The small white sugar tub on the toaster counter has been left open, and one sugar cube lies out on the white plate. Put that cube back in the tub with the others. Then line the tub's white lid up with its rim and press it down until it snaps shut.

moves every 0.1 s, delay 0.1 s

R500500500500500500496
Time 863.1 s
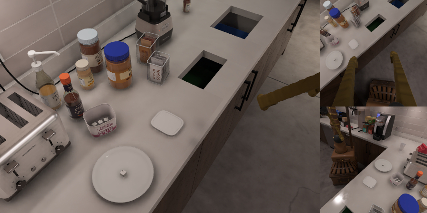C549 R584635377478587544593506536140

R494502499500498501500
R485506498499495504487
R473512496498492507500
R462517494498489510482
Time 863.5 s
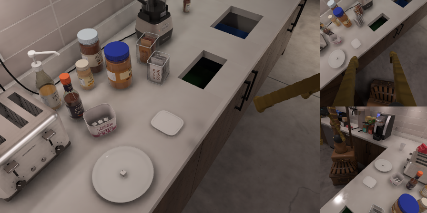C549 R580637376472587541591510540131

R454520492499487512500
R451522492500487513484
R450521492501487514500
R449522492502488514484
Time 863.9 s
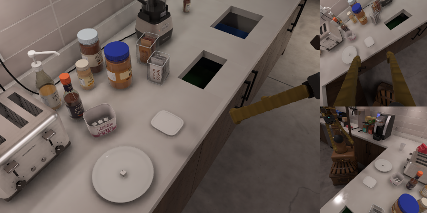C549 R560646373452581533580524555108

R449521492504490513500
R450522492505491512485
R451522492505491511500
R451522493506492509484
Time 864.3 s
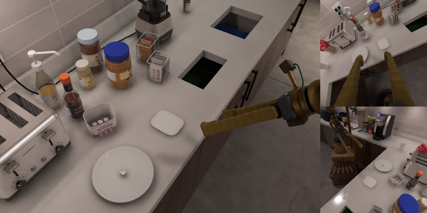C549 R537656369435570530566533568088

R450522493507494508500
R450522492508494506484
R451523492509495505500
R451522493510496503485
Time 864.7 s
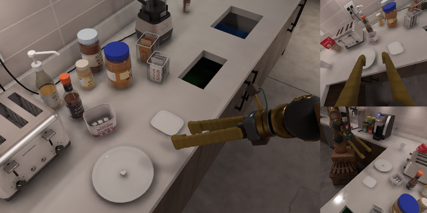C549 R516665366426561530556530577067

R451522492510496501500
R451523492510496500484
R451523493511497499500
R451523493511497497486
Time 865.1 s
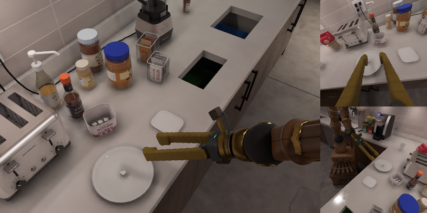C549 R494676363425556535552518583048

R453525493510497496500
R455527493509497495495
R464528494506498496500
R474526495503498497500
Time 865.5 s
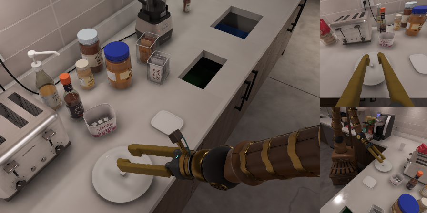C549 R474687360428556541550501587036

R485520497501498498500
R493513498
R497506499499500500500
hold
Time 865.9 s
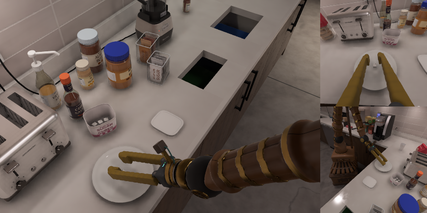C549 R468695359429557541549499587036

hold
R500501500500499500497
R501509500499499499500
R501516500499500498500
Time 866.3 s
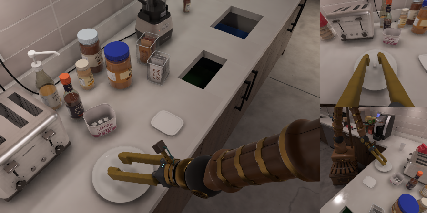C549 R468696359429558540548499587036

R500517500499500498500
R500515500498500498495
R500509500
hold
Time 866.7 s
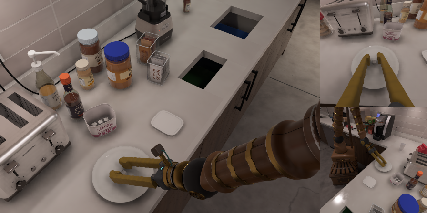C549 R468703359430561538548500587030

hold
R500499500500500500482
hold
hold
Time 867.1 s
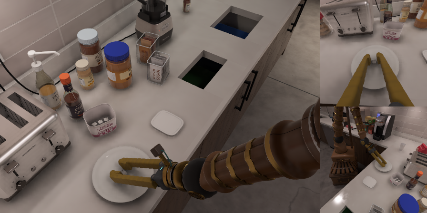C549 R468703359430561538548500587022

hold
hold
hold
R499490504500501500500
R497478509499503499500
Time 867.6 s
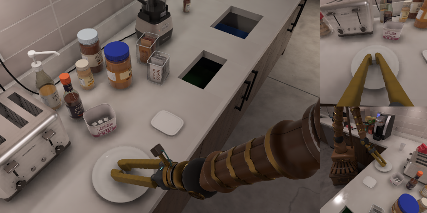C549 R468702359430561539549500587015

R493468518497506497500
R489465527495509496500
R487470533493511495500
R485478535492512493500
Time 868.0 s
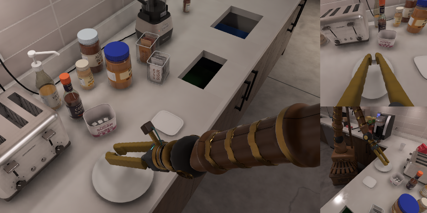C549 R464689368437566542557503582015

R485483538493514492500
R485485541493515492500
R485487543493515493500
R485489543494515493500
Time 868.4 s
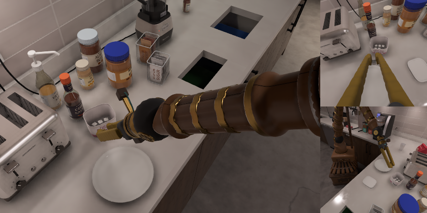C549 R457682384455577544573504568015

R486497537495513493500
R488504529497510495500
R492507520499507497500
R496506511
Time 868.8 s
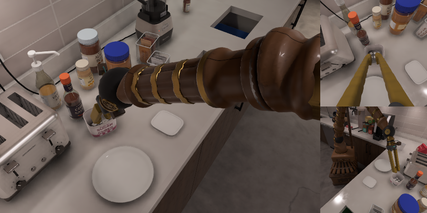C549 R451682399470585544584502554015

hold
R500500501
hold
R500500500
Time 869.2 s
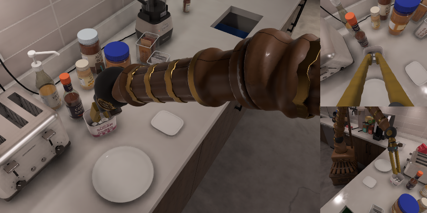C549 R451683401471585545585501553015

hold
R499505502
R497511506499501499500
R495517509
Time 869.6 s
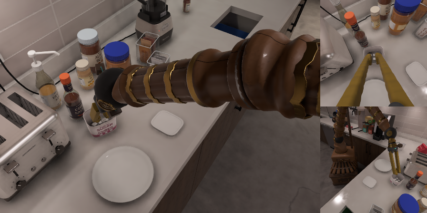C549 R450685402471585545585501553015

R494520510499501499500
R494521510499500499500
R494522510499500499500
R495519510
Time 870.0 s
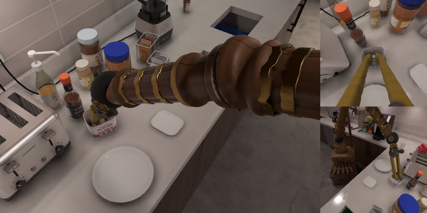C549 R448694406473586543586500552015

R496514508500501499508
R497508504
R499503501500500500500
R500500500
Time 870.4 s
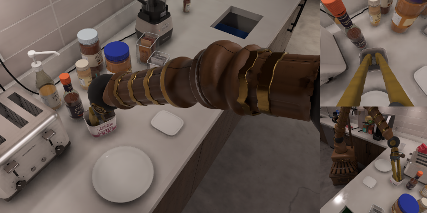C549 R446699409475587543586500551015

hold
hold
hold
hold
R503490495
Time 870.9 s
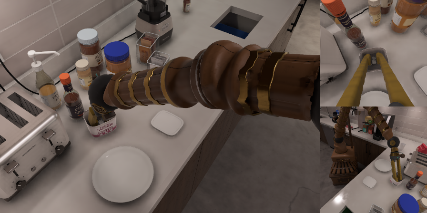C549 R446699409475587543586500551023

R506479490501499501500
R509467485501499502500
R513462482502499502511
R523464484504496504500
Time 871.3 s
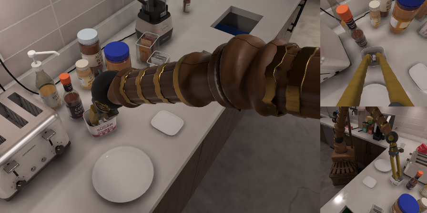C549 R449689404472585544585501552023

R532474491506493505530
R541491502508490506500
R546506510510488506540
R549512514510488507540
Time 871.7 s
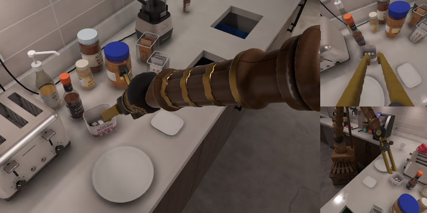C549 R464681402460577549578501562034

R549513513510489507540
R549512513510490508540
R549512514509490508540
R547515513509491508540
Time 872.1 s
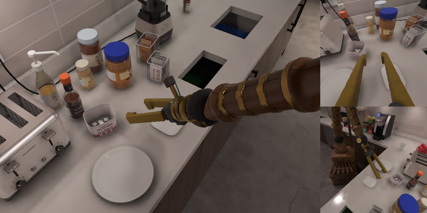C549 R486687408443564552567499575069

R543517512508493508540
R533519510505495506500
R520521506503496504500
R510516503
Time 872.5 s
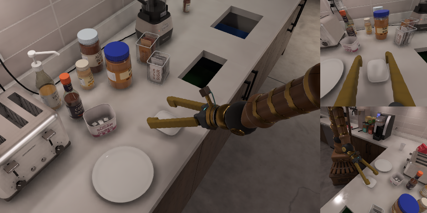C549 R503695412431552550558499581105

R504509501
R501504500500500500500
hold
hold
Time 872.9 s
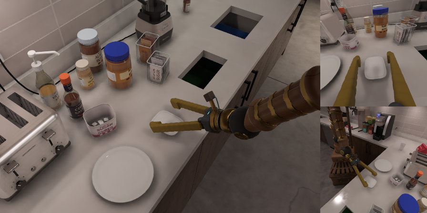C549 R504698413430550550557499582114

hold
R500506500499500500500
R500513500498500499494
R500514500498500499500
R500511500
